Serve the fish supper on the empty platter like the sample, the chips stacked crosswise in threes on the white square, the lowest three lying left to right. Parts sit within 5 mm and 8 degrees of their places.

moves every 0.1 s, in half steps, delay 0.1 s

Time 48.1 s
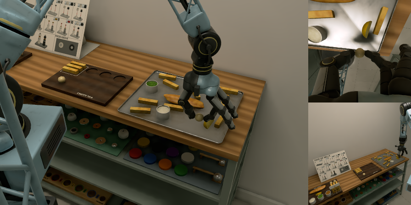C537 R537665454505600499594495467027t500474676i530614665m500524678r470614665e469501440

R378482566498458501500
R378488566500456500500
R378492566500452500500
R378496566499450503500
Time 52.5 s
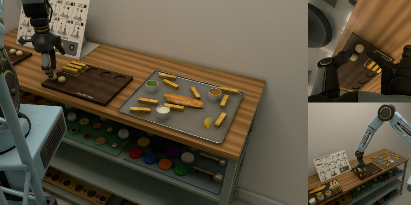C537 R391668533500600505493495600039t500468676i530623659m500530678r470623658e401505464

R503488498t500504500m500496500
R508468497500504500500t500505500m500495500
R529454490500518500500t500505500m500495500
R562452478500538500500t500505500m500495500
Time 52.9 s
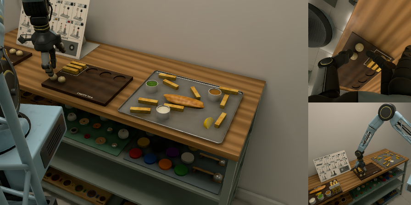C537 R391666533500600505494495600034t500470676i530625657m500528678r470625657e401503463

R586464470500556500500t500502499m500497499
R592474466500568500500t500503499i500497502m500496499r500497502
R586484467500572500500t500502500i500500499m500498500r500500499
R578490470500572500500t500502500i500499500m500497500r500498501
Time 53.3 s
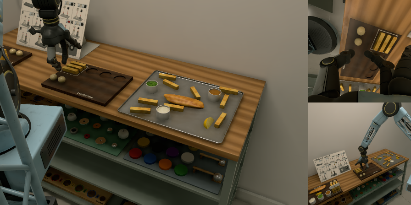C537 R406658528501600505528495596026t500474675i530624658m500523677r470624658e404496456

R573494473499572498500i500497503r500496503
R570494475499572498500t500499500i500502499m500501500r500502499
R566496476499570498500t500500501m500501500
R566498476500570500500
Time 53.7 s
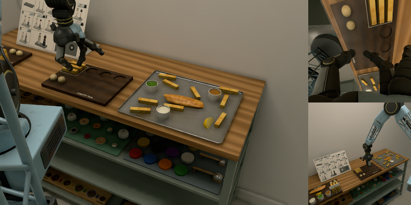C537 R421656522503600504571495570022t500476675i530622659m500521678r470621660e404494453

R564498477500572500500
R561498479499572498500
R559498478499570498500
R559500478499570498500
